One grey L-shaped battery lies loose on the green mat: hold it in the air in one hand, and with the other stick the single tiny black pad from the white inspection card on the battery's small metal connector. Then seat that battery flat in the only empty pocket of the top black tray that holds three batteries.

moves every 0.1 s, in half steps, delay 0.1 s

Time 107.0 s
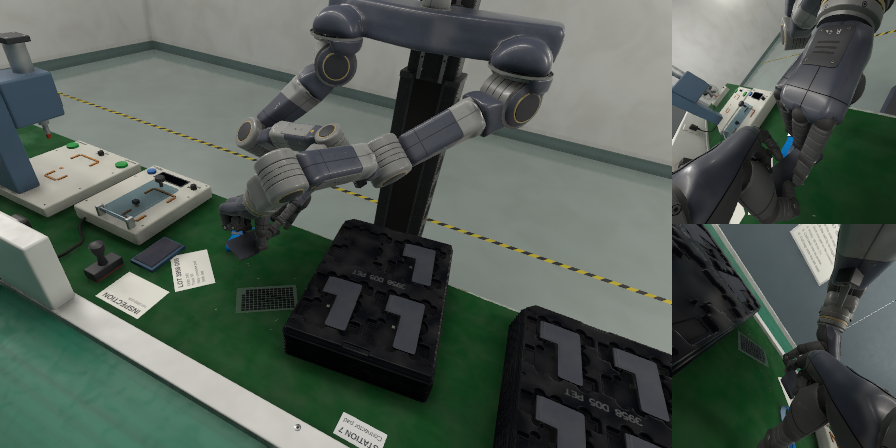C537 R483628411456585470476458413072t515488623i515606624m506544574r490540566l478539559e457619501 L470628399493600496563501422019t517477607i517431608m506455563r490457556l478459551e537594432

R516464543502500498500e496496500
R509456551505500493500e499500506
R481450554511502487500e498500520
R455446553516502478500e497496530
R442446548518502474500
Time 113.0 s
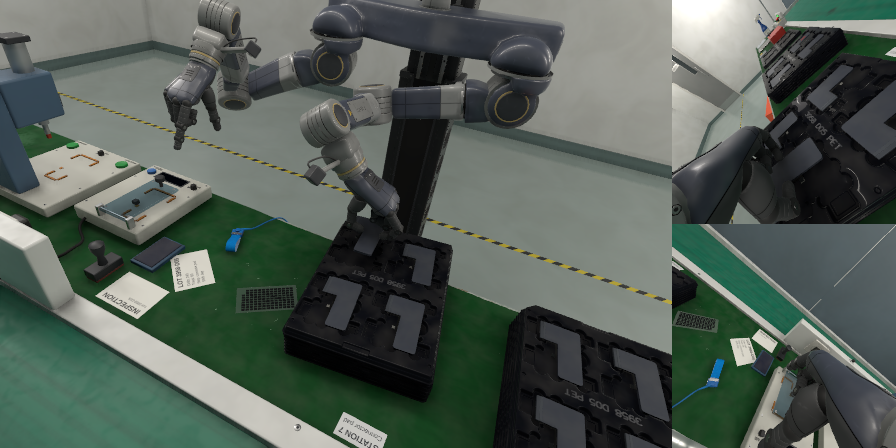C537 R438591438500600500456500410072t515488623i515606624m506544574r490540566l478539559e440592518 L531620398504600507406501534019t517477607i517431608m506455563r490457556l478459551e531580477

L502512502
hold
L502500500
hold
hold
hold
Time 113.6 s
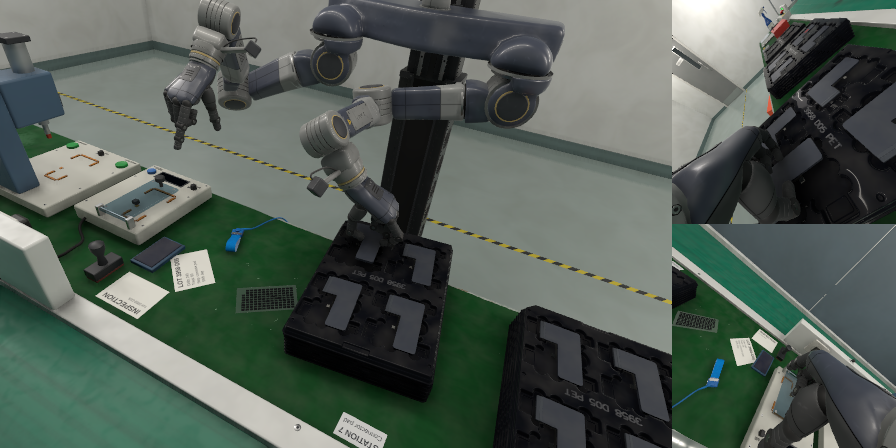C537 R438591438500600500456500410072t515488623i515606624m506544574r490540566l478539559e440592518 L531623398504600507406502533019t517477607i517431608m506455563r490457556l478459551e532581477

L502506504
L501512506500502502500
L500514504
L502512502500502500500
L502510502
L502508502
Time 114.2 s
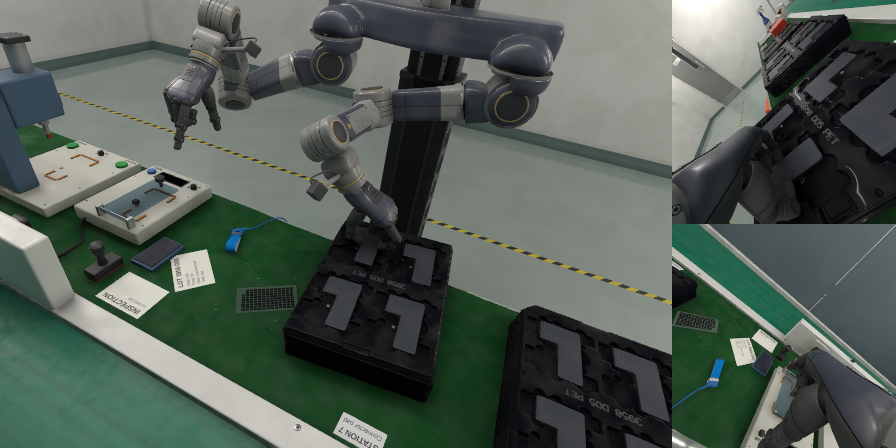C537 R438591438500600500456500410072t515488623i515606624m506544574r490540566l478539559e440592518 L531626398504600507406501535019t517477607i517431608m506455563r490457556l478459551e532583478

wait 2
L500502502
R502498500 L500500502m500500499r499500499l500499500
Lt500496498i501505498m500500502r500501501l500500501
Lt499501499i500499499m500501507r500502504l501502505
Lt499505501i500494500m500500508r500501506l501502507
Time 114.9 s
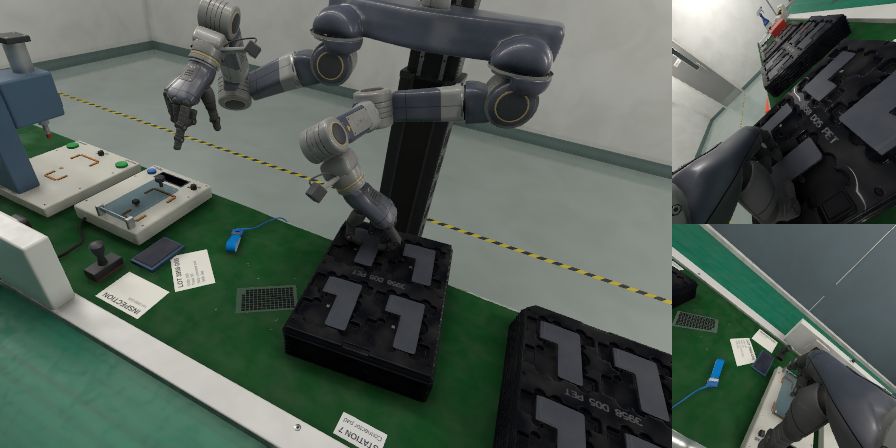C537 R438591438500600500456500410072t515488623i515606624m506544574r490540566l478539559e440592518 L531626399504600507406501535019t518477607i517431608m506455565r490458557l478459552e533583478

Lt498505500i499493500m500500506r500501505
L502498502m500500505r500500502l500500504
Lt499502499i499498500r500500502l500500502
Lr500500502
L502498502i500501500r500500502
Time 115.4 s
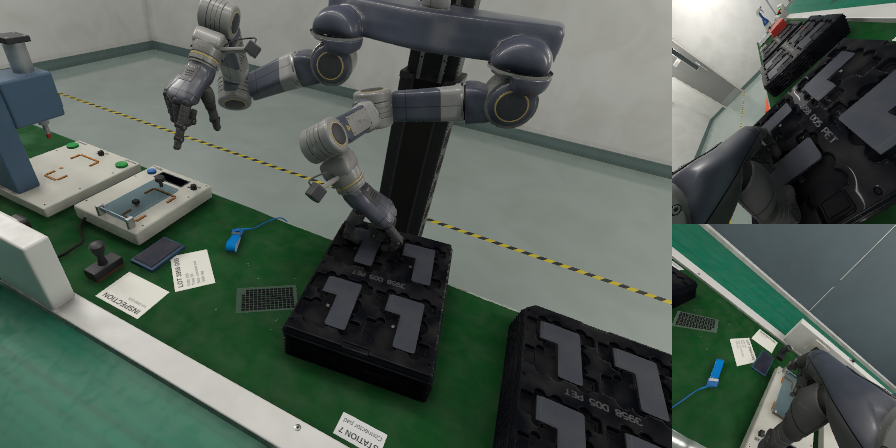C537 R438591438500600500456500410072t515488623i515606624m506544574r490540566l478539559e440592518 L531626399504600507406501535027t516482607i516424607m506456574r490459563l478461559e533583478

L502488502r500500502
L502476500
L504462500t500499500r500501501
L504456500e494476501
L502460502e494476501
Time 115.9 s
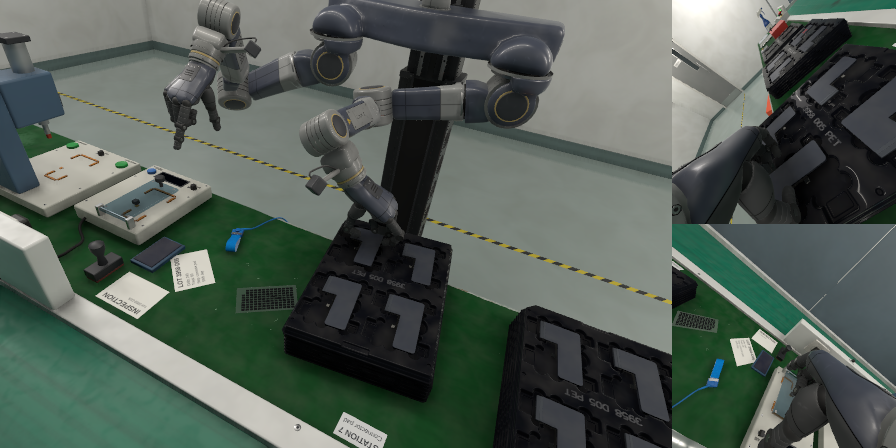C537 R438591438500600500456500410072t515488623i515606624m506544574r490540566l478539559e440592518 L531620399504600507406501535027t516482606i516425608m506456574r490460566l478461559e532579478

L502470502e496484498
L502484500
hold
hold
hold
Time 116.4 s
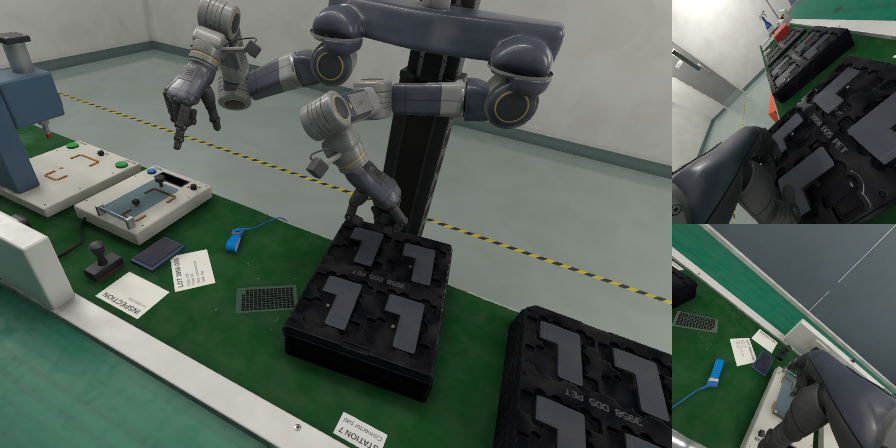C537 R438591438500600500456500410072t515488623i515606624m506544574r490540566l478539559e440592518 L531615399504600507406501535026t516482606i516425608m506456574r490460566l478461559e531577477

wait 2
Lt501500500i500499500
Lt513493503i500492504m500500505r500500501
L504498502t537475502i501468507m499489532r499500517l501501506
Lt548456491i503450501m497446550r496473548l497493530
Lt537442475i507450489m498402526r493421545l487458544
Lt508441467i508470487m500406491r494403513l479425522
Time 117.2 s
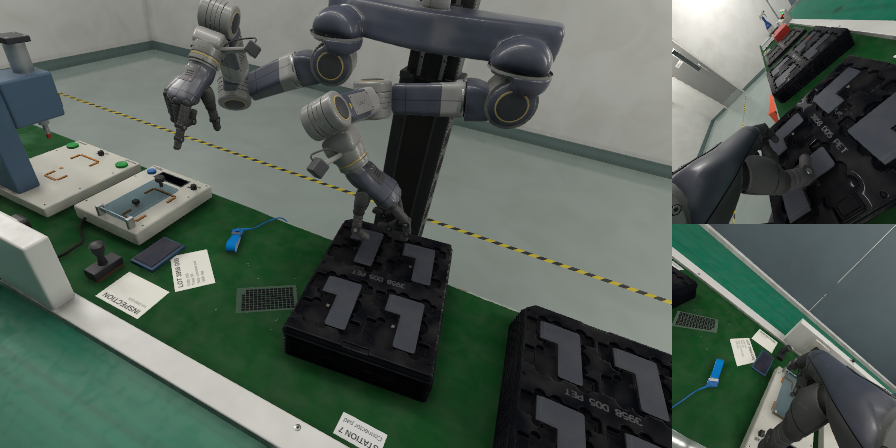C537 R438591438500600500456500410072t515488623i515606624m506544574r490540566l478539559e440592518 L531615399504600507406501535037t568439600i519373610m504401627r486430617l474451593e531577478

Lt488457474i507487490r496427482l485427493
Lt490480485i504494494m501489492r500478488l495465486
Lt493496499i498507507m500508507r500497498l500489492
Lt496513509i491537524m499549521r501525514l501504503
Lt489528514i491570527m500590500r504568510l506539514
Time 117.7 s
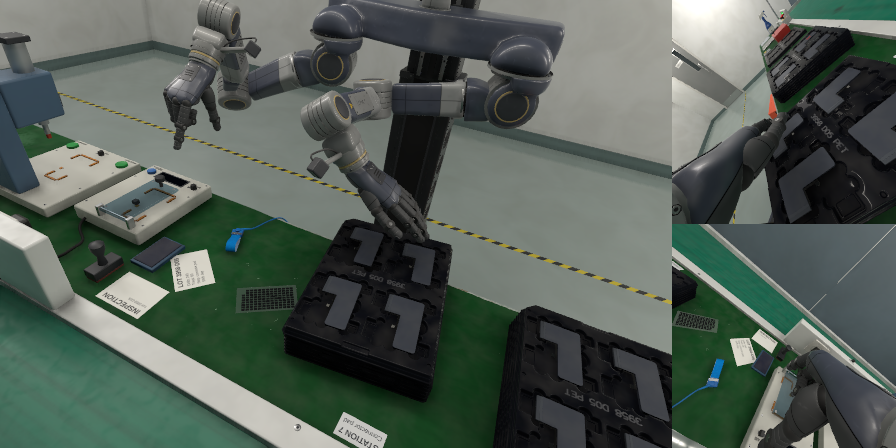C537 R438591438500600500456500410072t515488623i515606624m506544574r490540566l478539559e440592518 L531615399504600507406501535016t558402579i521373612m504368618r483369609l460382591e531577478

Lt478540509i496574514m502587466r506590475l515573496
Lt469541496i500554500m502550450r505565450l516567466
Lt477528493i501526496r503525458l504536461
Lt486517496r501504483l505508477
Lt494504497i500503499m500501497r501501493l503500494
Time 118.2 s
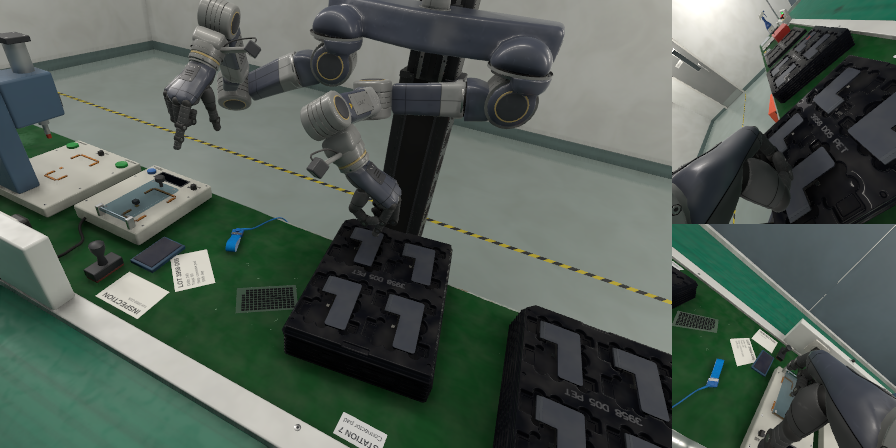C537 R438591438500600500456500410072t515488623i515606624m506544574r490540566l478539559e440592518 L531615399504600507406501535000t525453582i517449626m506456576r490460570l476462565e531577478

L502500502498500500500t498502499i500503499r500500496l501500495
L500502504496500496500t498502499
L497506508491500491500
L493512513486500485500e510514517
L494514517484502483500e510504523
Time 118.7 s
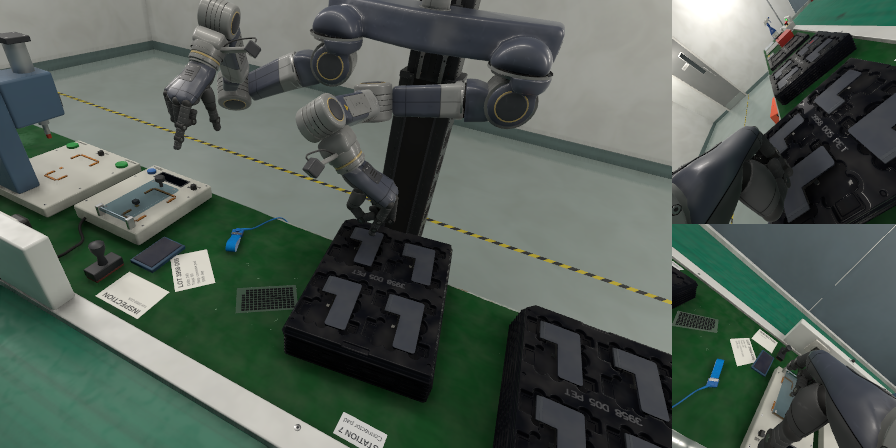C537 R438591438500600500456500410072t515488623i515606624m506544574r490540566l478539559e440592518 L530617400511599501407510534000t521456580i517453624m506457575r490460567l477462560e533580480

L495518515486502485500e510510517
L497520512489500489500e509520509
L499516506493500493500
L500512502
L502508502
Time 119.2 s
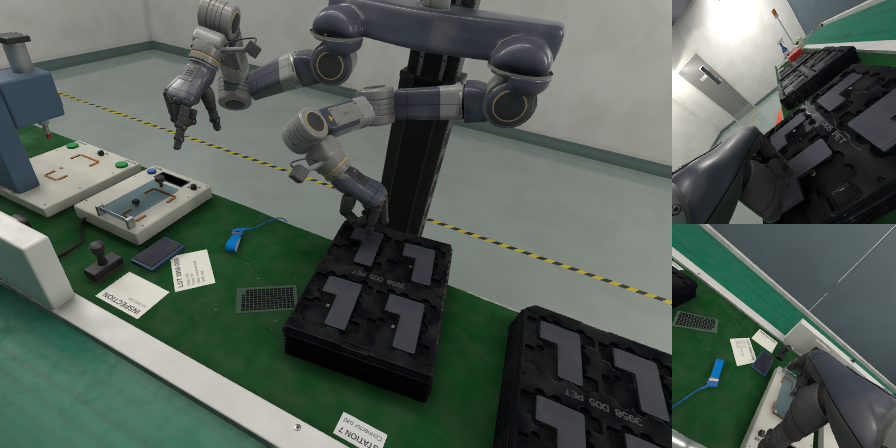C537 R438591438500600500456500410072t515488623i515606624m506544574r490540566l478539559e440592518 L529621402520598492408521534000t521456580i517453624m506457575r490460567l477462560e535583483

L502502504
L500502504
L500504502
L502506500
L502508500
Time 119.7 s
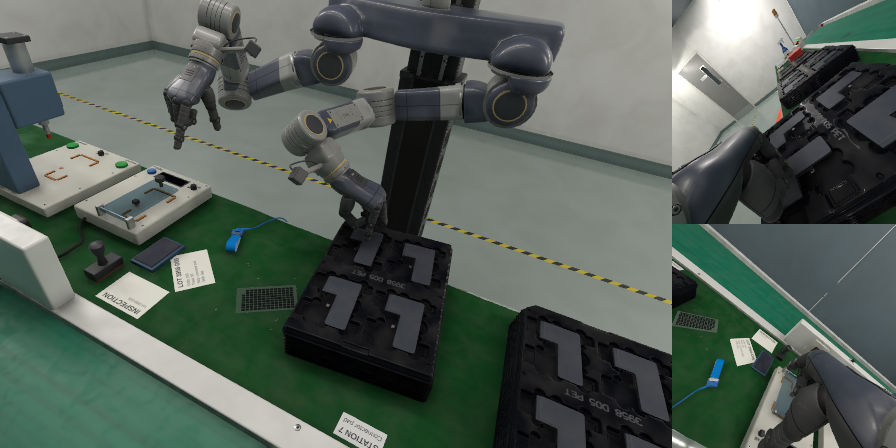C537 R438591438500600500456500410072t515488623i515606624m506544574r490540566l478539559e440592518 L529622403520598492408521534000t521456580i517453624m506457575r490460567l477462560e535584483

L502510500
L504510500
hold
Li500498501
L502508500
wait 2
L504506500
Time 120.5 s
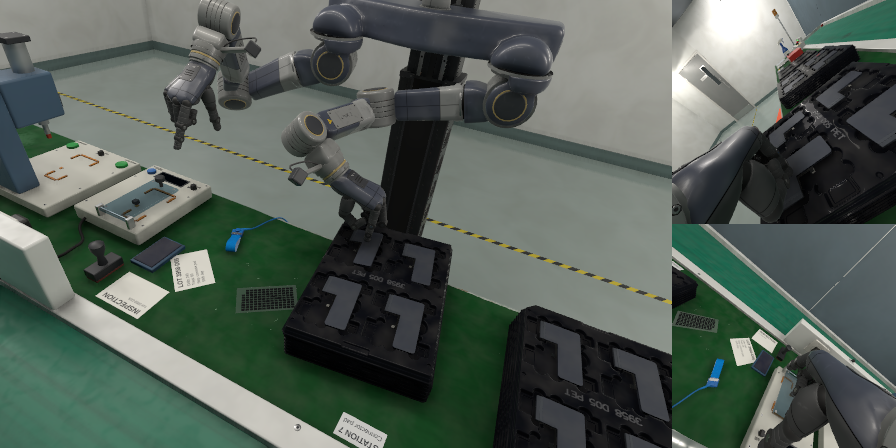C537 R438591438500600500456500410072t515488623i515606624m506544574r490540566l478539559e440592518 L529622403520598492408521534000t521456580i517452624m506457575r490460567l477462560e535584483

L504504500i499498501
L502502500
hold
L502500502
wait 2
L500502502
hold
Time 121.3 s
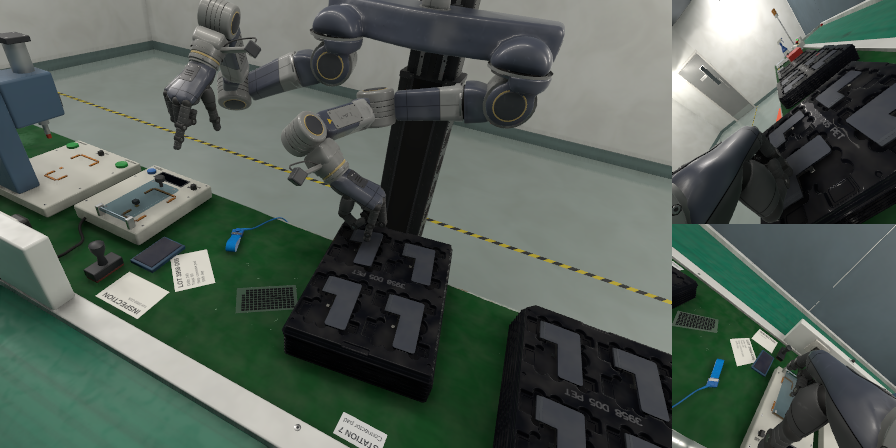C537 R438591438500600500456500410072t515488623i515606624m506544574r490540566l478539559e440592518 L529622403520598492408521534000t521456580i517452625m506457575r490460567l477462560e535584483

hold
L502502502
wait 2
L500502502
hold
L500502504
L500502504i500499500
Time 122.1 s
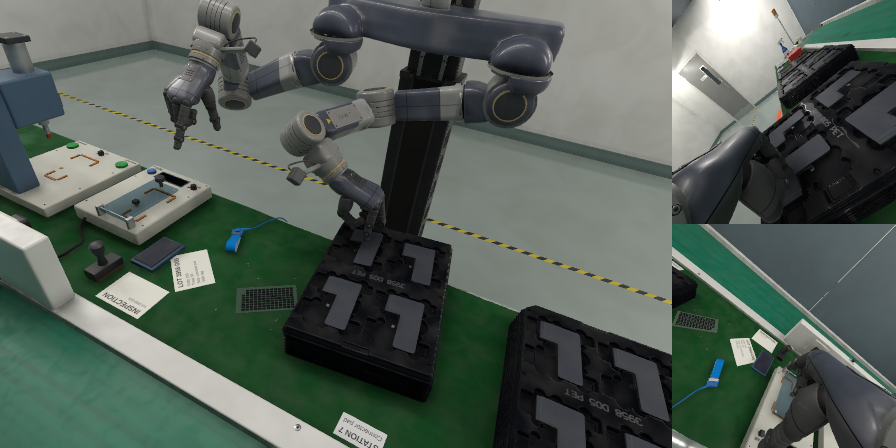C537 R438591438500600500456500410072t515488623i515606624m506544574r490540566l478539559e440592518 L528622403520598492408521534000t521456580i517451625m506457575r490460567l477462560e535584483

L498502502
L498502502
Li499497501
Li499498500
Li499497501
hold
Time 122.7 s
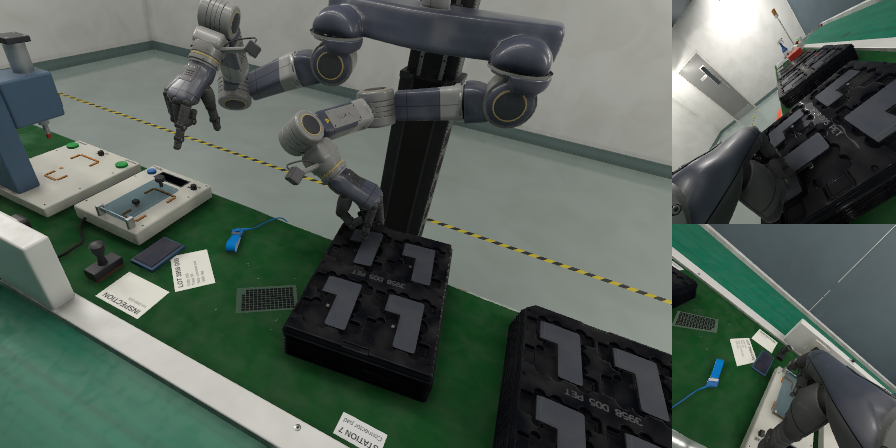C537 R438591438500600500456500410072t515488623i515606624m506544574r490540566l478539559e440592518 L527622403520598492408521534000t521456580i517452624m506457575r490460567l477462560e535584483

hold
L504498500
L506492497
L511488493
L515486488i500501500e496488498
L520486482i500502499
